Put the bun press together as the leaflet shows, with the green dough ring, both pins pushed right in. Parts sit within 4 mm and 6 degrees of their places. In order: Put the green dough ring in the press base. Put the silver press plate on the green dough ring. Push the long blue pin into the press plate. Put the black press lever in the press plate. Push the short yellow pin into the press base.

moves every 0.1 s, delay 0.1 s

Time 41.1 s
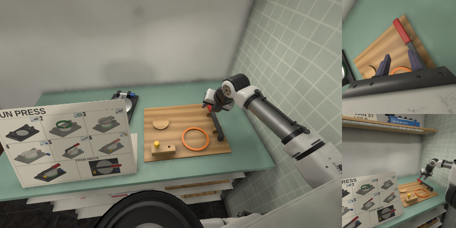C549 R543629374488589544596521483046e583580264

R516508494503482487500e502499489
R510509497502489492500
R504506499500495496500
hold
R501500500500500500500
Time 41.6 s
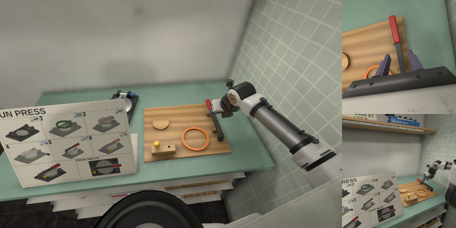C549 R551633371494589546599500512046e584579258

hold
hold
R499506501
R498512502
R498518503500500501500
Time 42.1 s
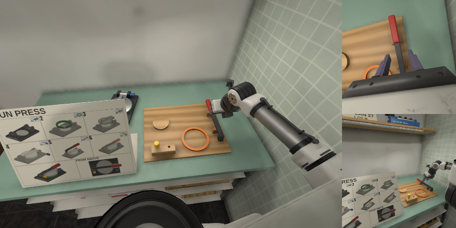C549 R551634371494589546599500513046e584579259

R498521503
R498519503
R499513502
R500507501
hold
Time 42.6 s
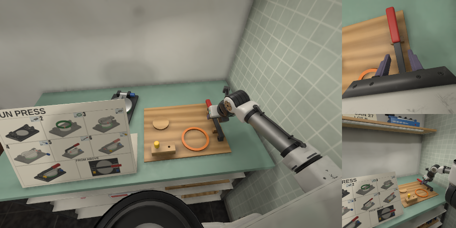C549 R550643373493589546599501513046e584585260

hold
R500500500500500501460
R500500500500500501460
R501500500500500500460
R500499500500500500460
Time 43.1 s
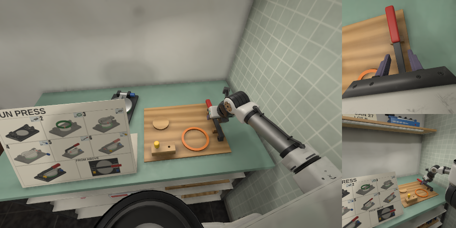C549 R550643373493589546599502513040e584585260

hold
hold
R500498500
R500492500
R500484500
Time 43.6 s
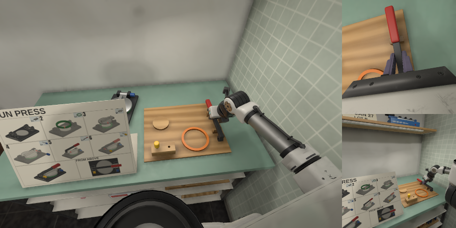C549 R550643373493589546599502513018e584585260

R500480500
R500482499e501487498
R500488499e500492500
Re500498499
hold
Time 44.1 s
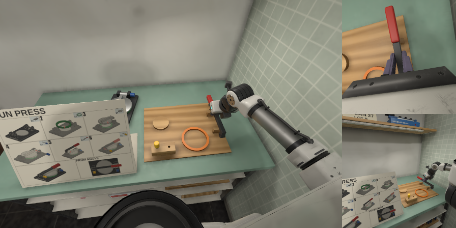C549 R550636373493589546599502513018e584581260

R500500500
R499498500
R494492501
R486486503500501500500
R471484506500502500500
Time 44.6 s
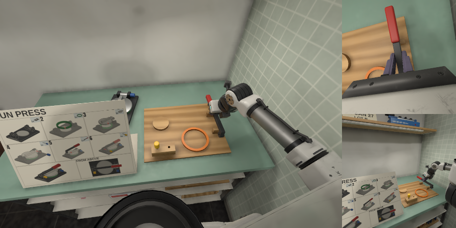C549 R548635373493589546599502512018e584581260

R459484509501502500500
R451486510500502500500e493486533
R447488511500502500500e491487537
R445489512501502500500e487488541
R445490512501502500500
